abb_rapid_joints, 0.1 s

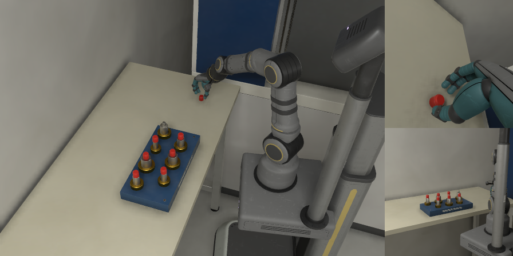R joints 34 6 -18 120 23 19 -29, 354 -319 31, 0 0 -100, 74 -67 0, 31, tips 13 18 104, 20 61 105, 5 61 105. Torso joints 416. Base. Camera 254 1010 1118, 7 -72 -69, -99 -12 2
MoveAbsJ [34.3,6.0,-17.5,120.3,23.4,18.9,-28.9], vmax, fine, tool0;
g_MoveTo 30.8;
Set_thumb [12.6,17.6,104.3];
Set_index [20.4,61.0,105.2];
Set_middle [5.3,61.0,105.5];
Set_torso [416.1];
Set_base [0.0,0.0,0.0];

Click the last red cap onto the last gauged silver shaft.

MoveAbsJ [35.9,7.6,-16.1,121.4,28.1,16.6,-33.6], vmax, fine, tool0;
g_MoveTo 30.9;
Set_thumb [12.8,17.1,104.4];
Set_index [20.4,61.1,105.2];
Set_middle [5.4,61.1,105.5];
